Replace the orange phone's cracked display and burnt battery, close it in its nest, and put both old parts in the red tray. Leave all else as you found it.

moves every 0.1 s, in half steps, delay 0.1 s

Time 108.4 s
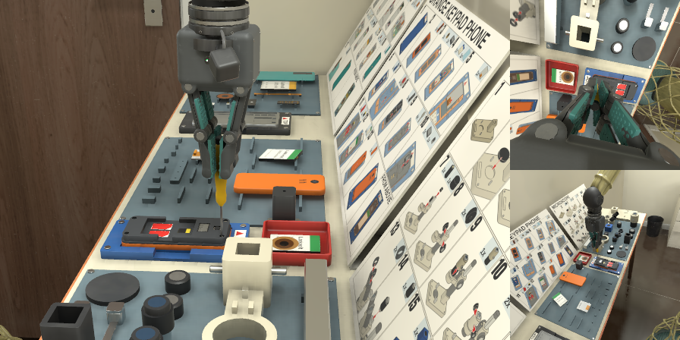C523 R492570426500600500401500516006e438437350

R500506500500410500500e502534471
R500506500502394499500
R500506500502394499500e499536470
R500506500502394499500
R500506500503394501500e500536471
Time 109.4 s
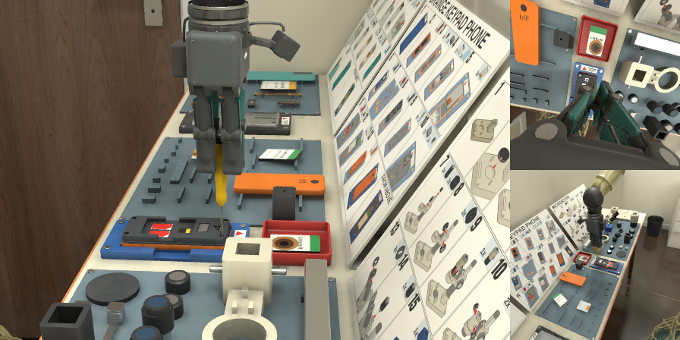C523 R492570426500600499497499400006e438450339

R500506500504398498500e499528483
R500506500504398498500
R500506500502398499500e500526485
R501506502502398499500
R501506502503398501500e501524488
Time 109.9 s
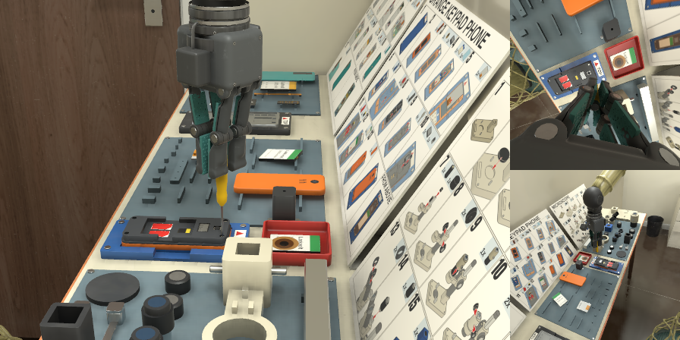C523 R492570426500600500580500440006e437456335

R498506501502398499500
R498506501502398499500e499524487
R500506500503398501500
R500506500503398501500e499522489
R498506501502398499500
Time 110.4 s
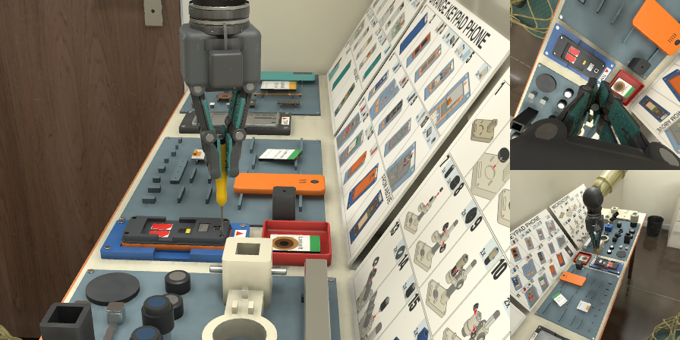C523 R492570426500600500595500531006e437461332

R498506501502398499500e501520493
R500506500503398501500
R500506500503398501500e498518490
R500506500503398501500
R498506501502398499500e498516490
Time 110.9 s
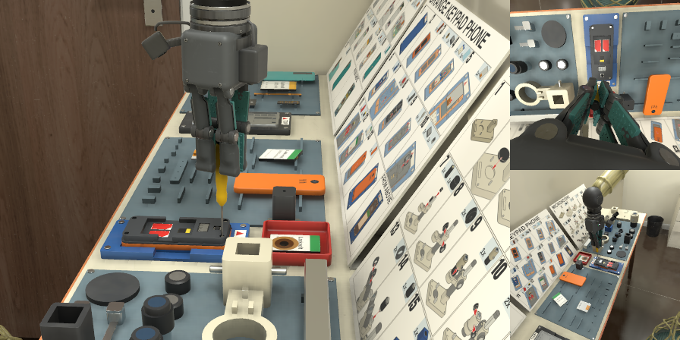C523 R492570426500600500530500595006e437465330

R498506501502398499500
R500506500503398501500e498516490
R500506500503398501500e501522493
R500506500502416499500
R500506500500456500500
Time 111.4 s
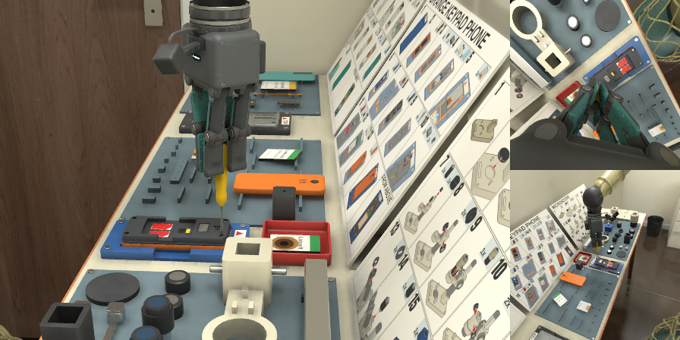C523 R492570426500600500439500579006e437468329

hold
hold
hold
R500500500
R498496501
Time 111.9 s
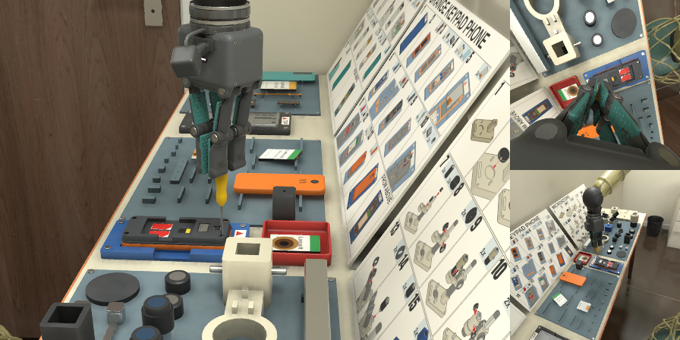C523 R492570426500600500425500567006e437468329

R494496501
R492496502
R489498501
R487498501500508500500
R490498502500542500500e496502495
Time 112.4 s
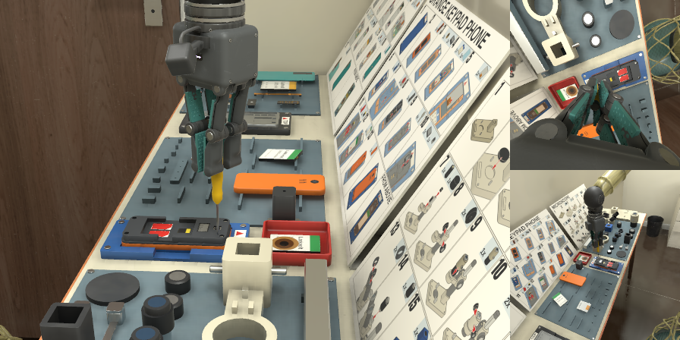C523 R491569426500600500425500566006e436468328

R495496503500580500500e497498499
R494498501498598501500
R492496502498600501500e497486503
R490496502498598501500e496492500
R487498501498598501500e496490500
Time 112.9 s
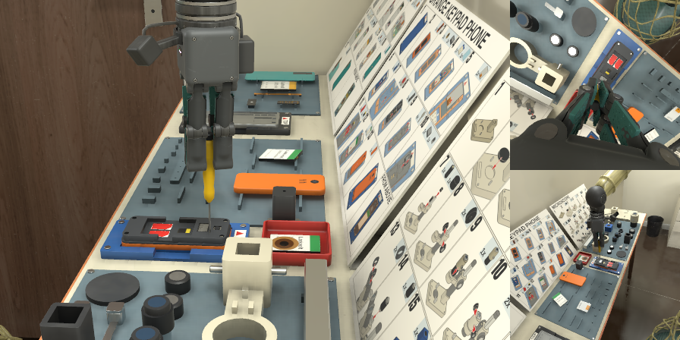C523 R488568426500600500486500599006e435466328

R485498500498598501500e496486500
R481498502498596501500e493482499
R481498502498596501500e494484501
R480498500498596501500e493486499
R478496501498596501500e493486499
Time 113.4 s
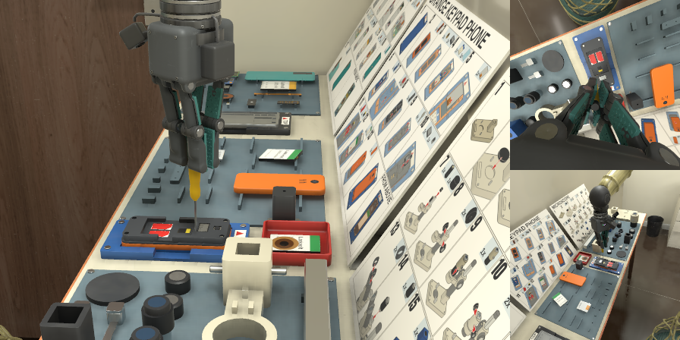C523 R484568426500600500571500571006e434462328

R478498501498596501500e493486499
R478498501498596501500e492484502
R477498502498596501500e492484502
R474498501498596501500e492484502
R476498500498596501500e494486501
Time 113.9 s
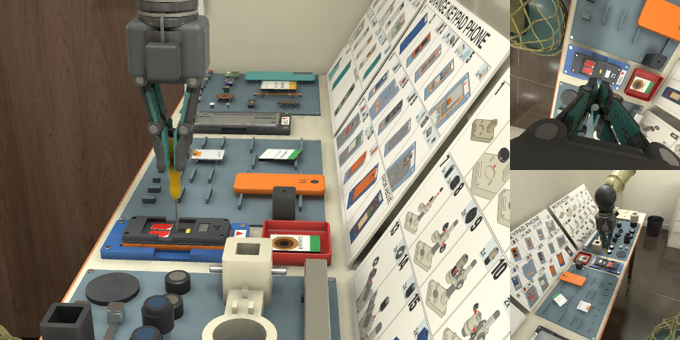C523 R478568426500600501599500487006e431458328

R477500502498596501500e494486501
R478500501498596501500e495486503
R476500500498596501500e494486501
R478498501498596501500e495486503
R478500501498596501500e495486504
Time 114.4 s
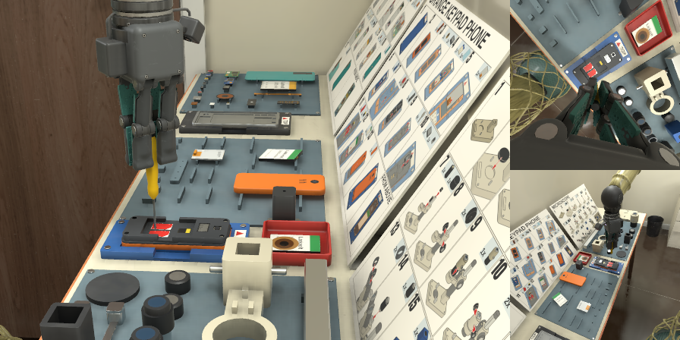C523 R471568426500600500550500413006e429454328

R478502501498596501500e495486504
R483500501498596501500e495486504
R483500501498596501500e497488503
R483500501498598501500e497486503
R487502500498598501500e498486505
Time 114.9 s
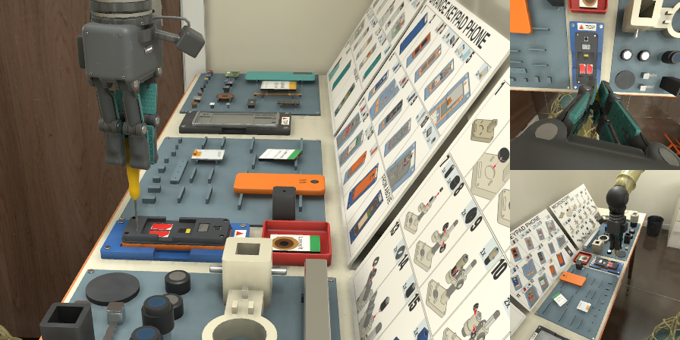C523 R466568426500600500461500408006e428450329

R489502501498600501500e499488507
R492502502498602501500e499486507
R494502501498600501500e500484509
R496500502500576500500
R498498501499536498500
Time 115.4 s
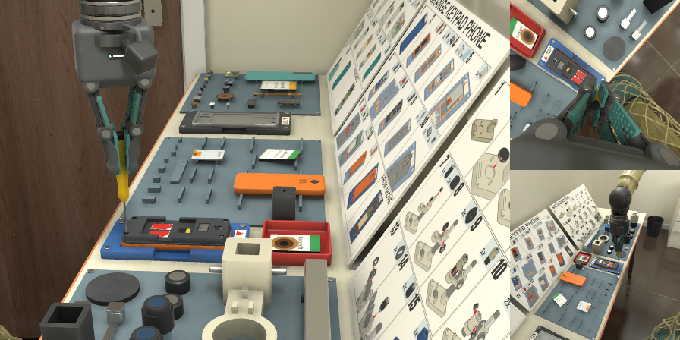C523 R463569426499600500402499479006e428446332

hold
R500500500500502500500
hold
hold
R499500503
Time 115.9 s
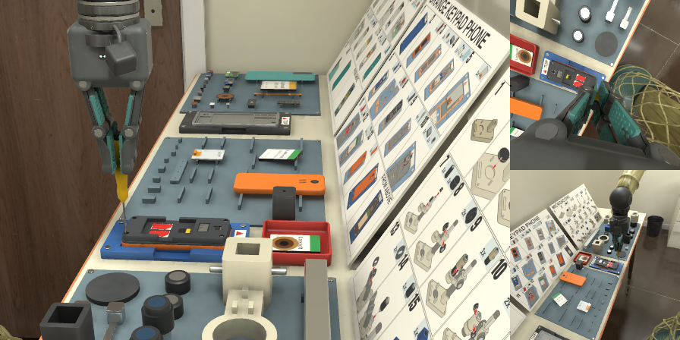C523 R463569426500600500400500495006e428445332

hold
hold
hold
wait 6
R500498504
R500498509e506504504
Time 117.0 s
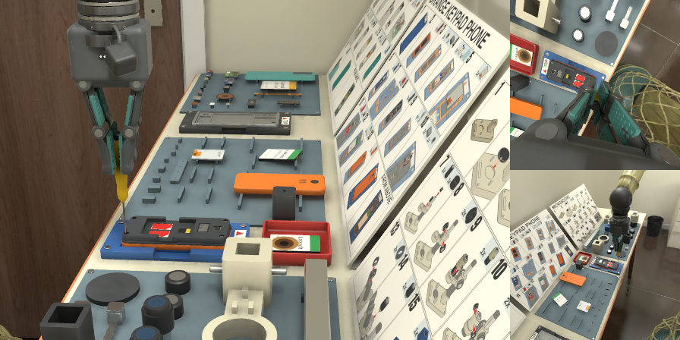C523 R463569426500600500400500495006e428445332

R500500509
R500504504
R501506502
R500506500
R498508501
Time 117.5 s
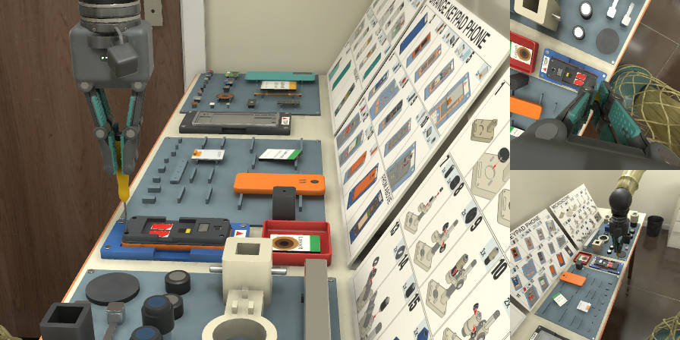C523 R463570428500600500400500495006e429446333

R498508501
hold
hold
hold
hold
R500504500500458500500e503510497
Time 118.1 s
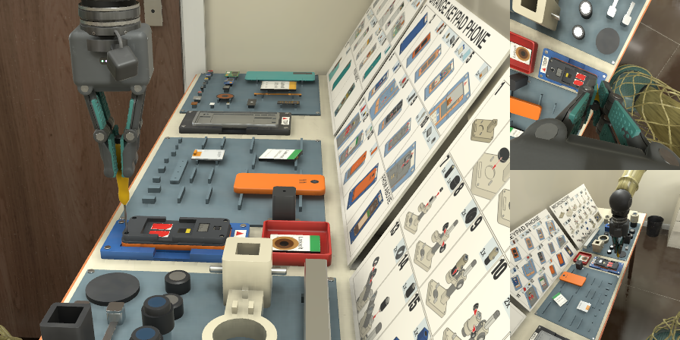C523 R463570428500600500400500495006e430446334

R500504500500414500500
R500504500502400499500e500516491
R500504500502400499500e499520489
R500504500500400500500
R500504500500398500500e502514495
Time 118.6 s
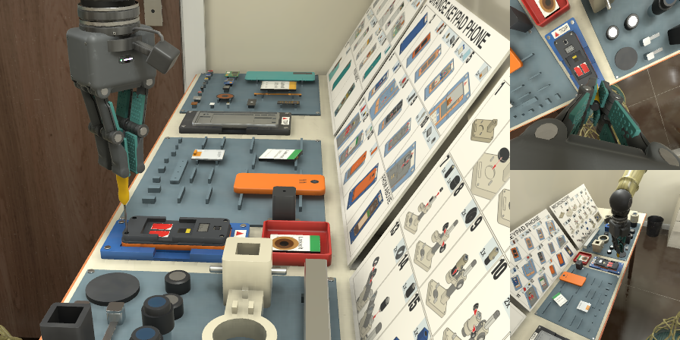C523 R463570428500600500433500426006e430448332

R501504502500398500500
R500504500502398499500e501514493
R500504500502398499500e500516491
R500504500502398499500
R501504502500398500500e502512495
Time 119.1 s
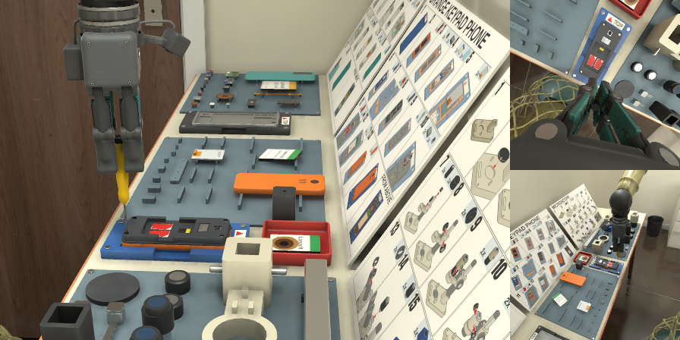C523 R463570428500600500523500403006e430451330

R501504502500400500500
R500504500502400499500e499512494
R500504500502400499500e500514491
R500504500502398499500
R501504502502398499500e501510497
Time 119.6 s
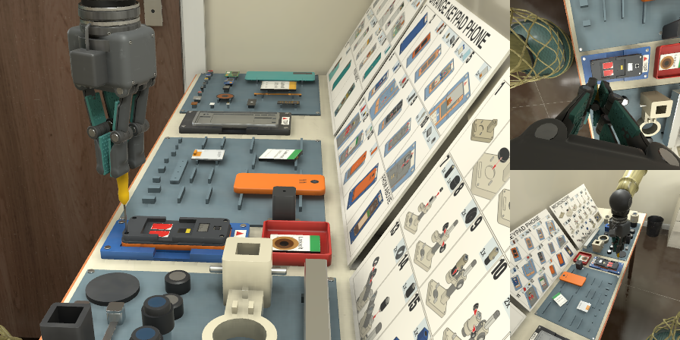C523 R463570428500600500592500462006e429454328

R501504502502398499500e500512496
R501504502502398499500e502514495
R500504500502400499500
R500504500502400499500e499512494
R501504502502398499500
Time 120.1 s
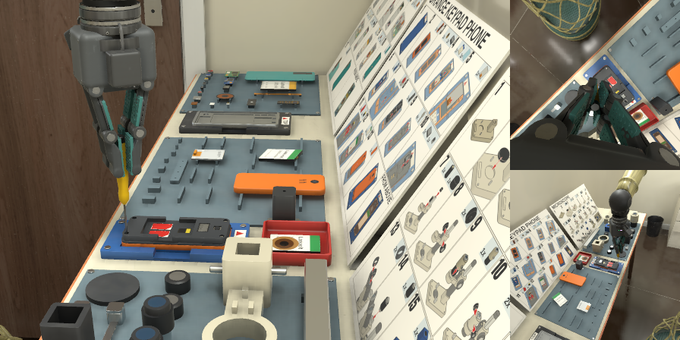C523 R463570428500600500584500554006e430456328

R501504502503398501500e500512496
R500504500503398501500
R500504500504400498500e497510493
R498504501504400498500e499512494
R500504500502398499500e502514495
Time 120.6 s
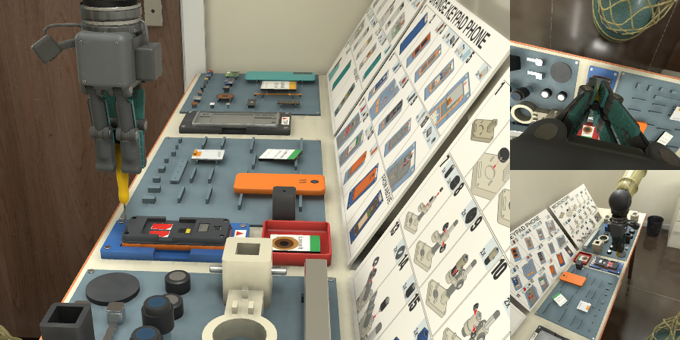C523 R463570428500600500505500600006e429458326

R500504500502398499500
R500504500502400499500e499506498
R500504500502400499500e501512497
R501504502500408500500
R501504502500444500500
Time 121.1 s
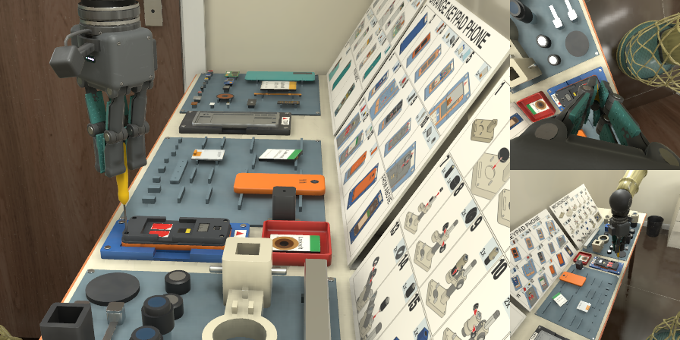C523 R463570428500600500422500562006e429460325

hold
hold
R500504500
hold
hold
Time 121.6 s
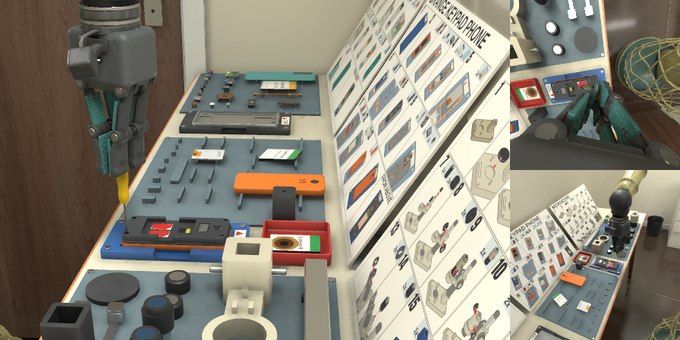C523 R463570428500600500413500549006e429460325

R500500500
R500496500
R500494500500526500500e497502497
R499494503500566500500
R499498503498592501500e501496502
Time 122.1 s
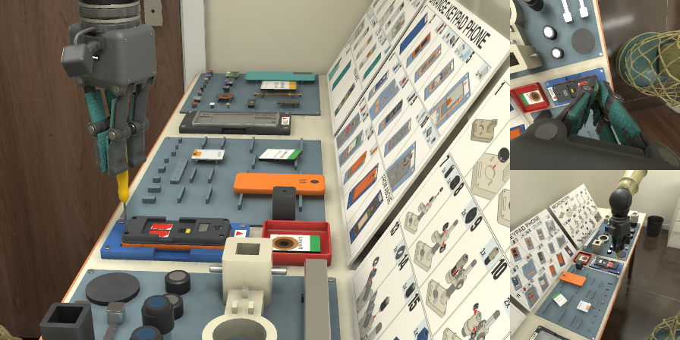C523 R463569428500600500422500562006e429460325

R501498502498600501500
R501500502498600501500e502494504
R500500500498598501500
R500500500497600499500e499492503
R501498502497600499500
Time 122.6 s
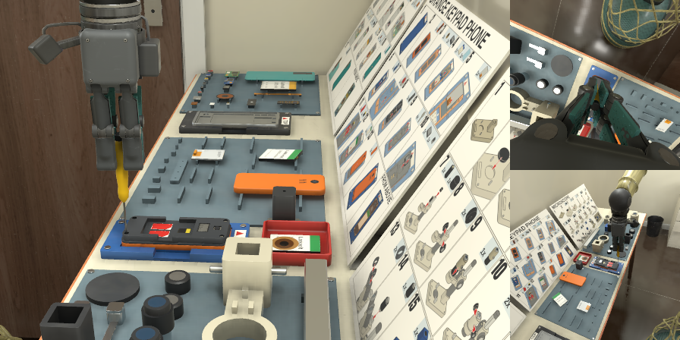C523 R463569428500600500504500600006e429458326

R499500503498600501500e502494504
R500500500498600501500
R500500500500600500500e499494503
R501498502499600498500e498494501
R500498500497600499500
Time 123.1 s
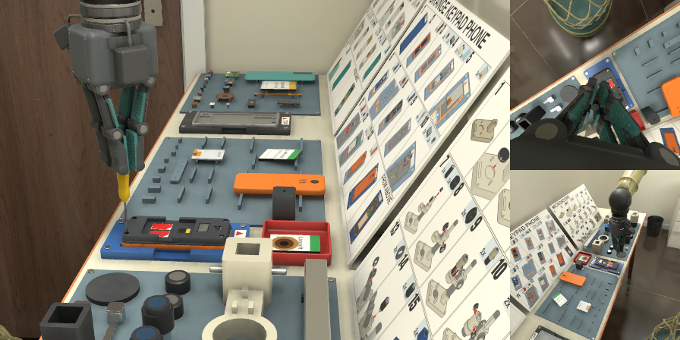C523 R463569428500600501584500554006e429455327

R500500500498600501500e501490506
R498500501498600501500
R498500501498600501500e500490504
R501498502498600501500e501496502
R501498502498600501500
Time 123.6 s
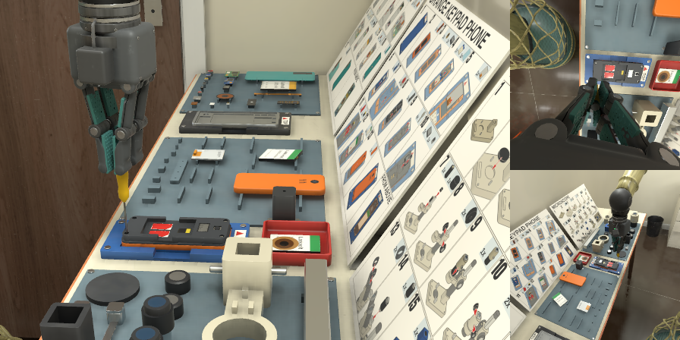C523 R463569428500600500593500462006e429452329

R500500500498600501500e501488506
R500500500497600499500
R500500500497600499500e500488504
R498500501500600500500
R498500501500600500500e498490505
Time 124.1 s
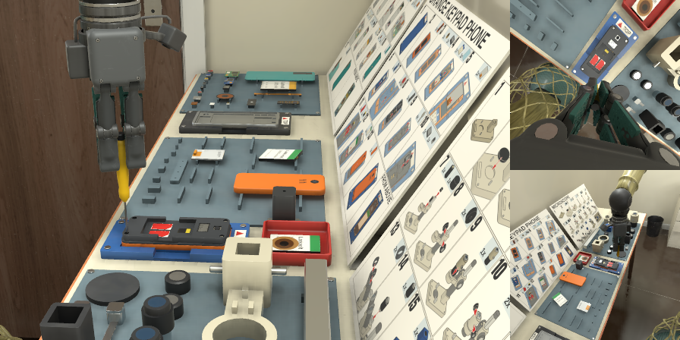C523 R463569428500600500523500403006e429449331

R500498500498600501500e501490506
R500498500498600501500
R501500502498600501500e502488510
R499500503498600501500
R498500501498600501500e500486509
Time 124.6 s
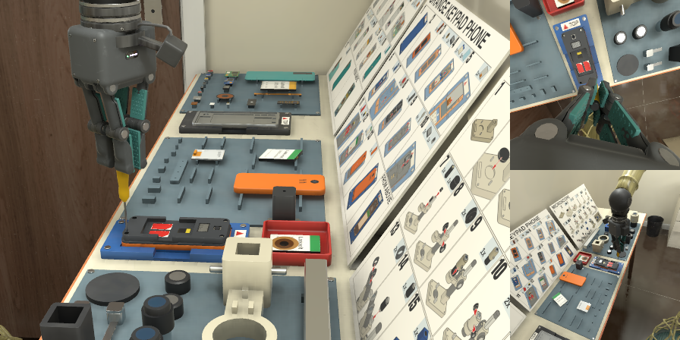C523 R463569428500600500434500425006e429446333

R500498500497600499500e499488507
R500498500497598499500
R501500502500568500500
R499502503500528500500e503502501
R498504501
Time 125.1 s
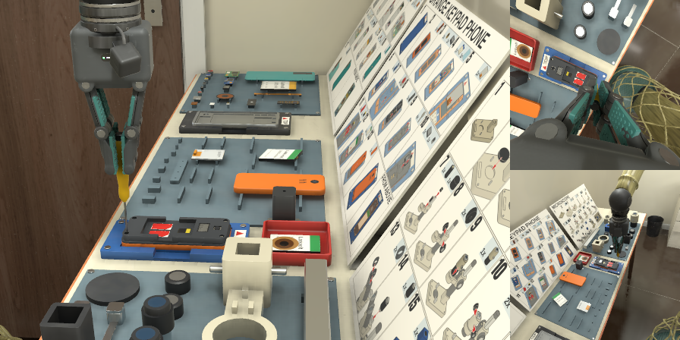C523 R463569428500600500400500494006e430442336

R499508498
R500508500500500500500
hold
hold
hold
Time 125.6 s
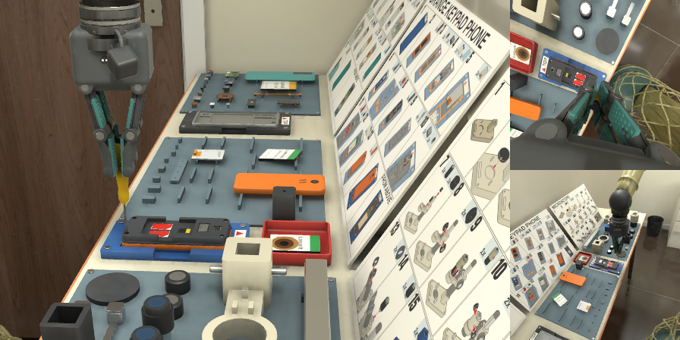C523 R463570428500600499400500495006e430443336

R500504500502458499500
R500504500502414499500e499514489
R500504500502400499500
R500504500503398501500e499516489
R501504502502398499500e501520488
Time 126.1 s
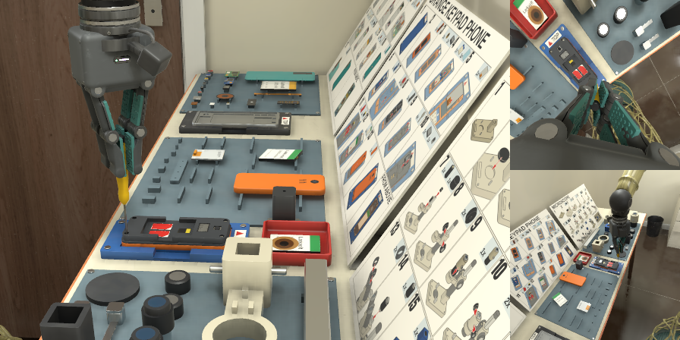C523 R463570428500600500420500440006e430444335

R501504502502398499500
R500504500502398499500e500518491
R500504500502400499500
R500504500502398499500e500516491
R501504502502398499500e503518492
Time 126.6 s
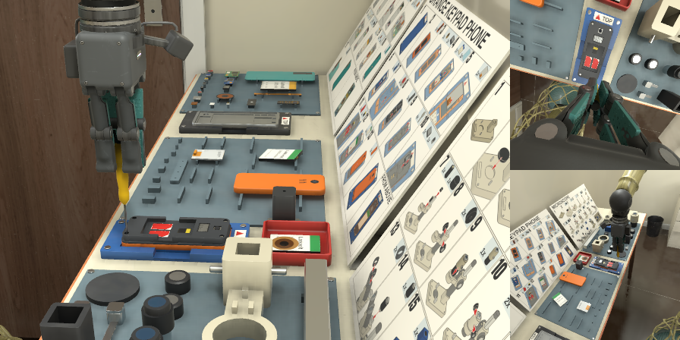C523 R463570428500600500503500400006e430448332

R501506502500398500500e504516494
R501506502502398499500
R500504500502398499500e499512494
R500504500502398499500
R500504500502398499500e501516493
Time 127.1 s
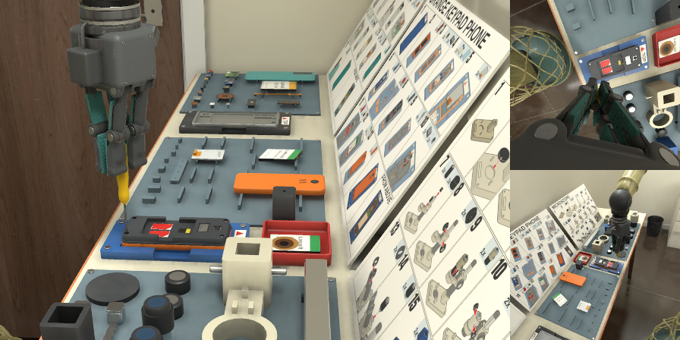C523 R463570428500600500584500445006e430451330

R501504502502400499500
R501506502502398499500e501514493
R501506502502398499500
R500504500502398499500e501516493
R500504500502398499500
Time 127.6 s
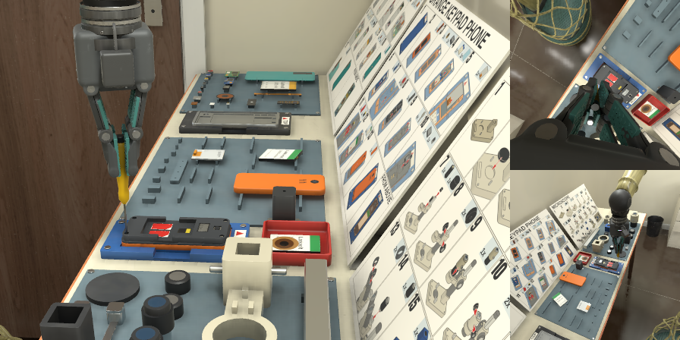C523 R463570428500600500593500537006e430453329

R500504500502398499500e499512494
R500506500502398499500
R500504500502400499500e500512496
R500504500502398499500
R500504500503398501500e500512496
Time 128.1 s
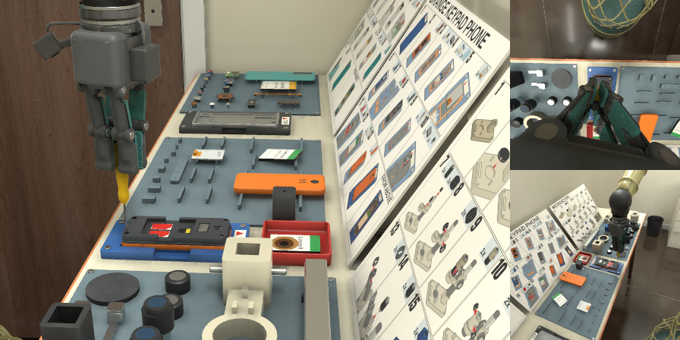C523 R463570428500600500524500597006e429456327

R500504500502398499500
R500504500502398499500e500508496
R501504502502398499500e502512495
R501504502502400499500
R500504500502408499500e500510496
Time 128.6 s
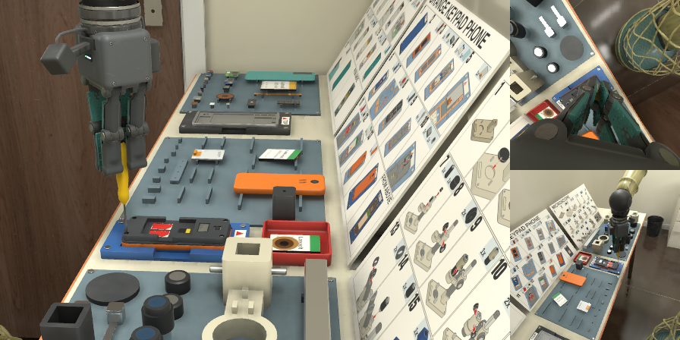C523 R463570428500600500434500575006e429458326

R500504500502444499500
hold
hold
hold
R501498502
